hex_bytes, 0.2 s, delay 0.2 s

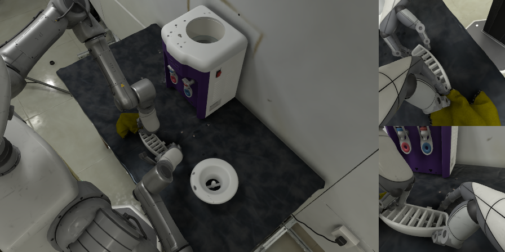R -91 1058 518, -36 82 44, 77 0 64, 39, tips 14 23 134, 24 77 136, 7 78 136, -12 71 131. L -187 1038 617, -39 86 32, -55 -49 68, 0, tips 16 -38 135, 26 -52 135, 6 -54 137, -11 -51 131. Base. Camera 1088, 1 85 52, 100 -1 0

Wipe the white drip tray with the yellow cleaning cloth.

800800800800800800C5980080080080080080080080080080080080078B7F37EE800800800FFF8077F07F2800800800800800800800800800800800800
